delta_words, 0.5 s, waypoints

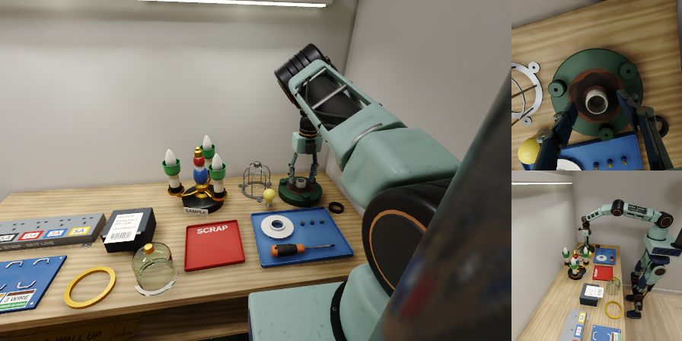R 191 503 797, 0 100 0, 99 0 17, 70. Base. Camera 580, 1 51 86, 100 -2 0

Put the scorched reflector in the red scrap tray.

R down 22 tipaway 0 B500500500
